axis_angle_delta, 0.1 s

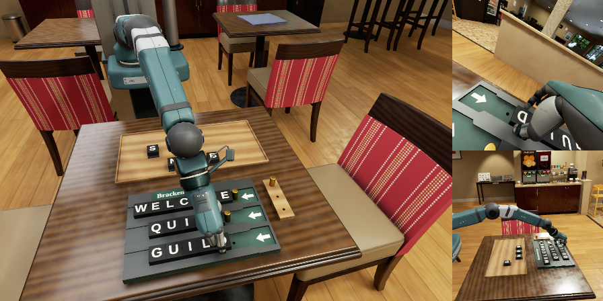R 846 105 794, 4 22 -97, 98 -19 0, 23, tips 16 20 125, 16 72 126, 6 44 65. Camera 1182 0 1328, -74 25 -62, 32 95 1

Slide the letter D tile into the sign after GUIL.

position: 0.0 0.2 1.2; rotation: -0.01 0.01 1.00 0.5; gripper: 2.8; thumb: 0.0 -0.4 0.0; index: 0.0 0.3 0.0; middle: 0.0 -0.1 0.0
